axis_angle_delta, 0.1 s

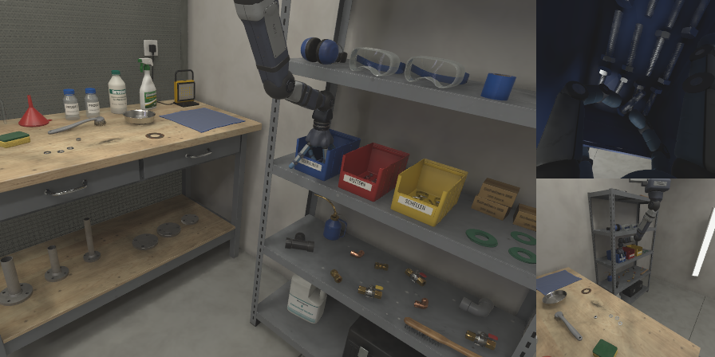R 284 -331 30, 5 -6 -100, -95 -30 -3, 21, tips 0 -19 132, 110 0 133, 0 18 132, -111 0 132. Base. Camera -930 55 537, 89 -15 -42, -12 -99 9

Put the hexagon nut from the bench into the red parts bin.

position: 0.2 -0.2 0.7; rotation: -0.76 -0.64 -0.07 3.4; gripper: 2.1; index: 0.4 0.0 -0.4; middle: 0.0 0.0 0.0; ring: -0.3 0.0 -0.3
base: 0.0 0.0 0.0
